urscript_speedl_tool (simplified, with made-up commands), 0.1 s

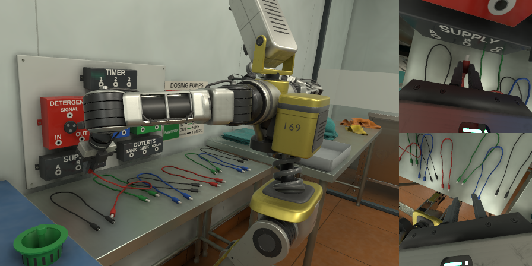R 187 181 1256, -30 93 -21, 16 26 95, 30. L -351 371 887, -39 86 32, 63 0 78, 14. Base. Camera 460, 2 24 97, 100 -8 0

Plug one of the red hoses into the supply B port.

right: speedl(in_tool([0.000, 0.000, 0.000, 0.00, 0.00, 0.00]), a=5)
right: rq_move(186)
left: speedl(in_tool([0.044, -0.034, 0.049, -0.01, -0.12, 0.09]), a=5)
left: rq_move(255)
set_base([0.000, 0.000, 0.00])
